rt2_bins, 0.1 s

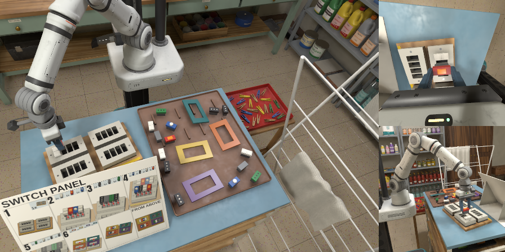R 466 -391 965, 0 0 -100, -98 -18 0, 44. Base. Camera 1052 -190 1779, -51 28 -81, 35 93 10

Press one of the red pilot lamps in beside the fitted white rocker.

0 128 128 127 128 128 128 175 128 128 128
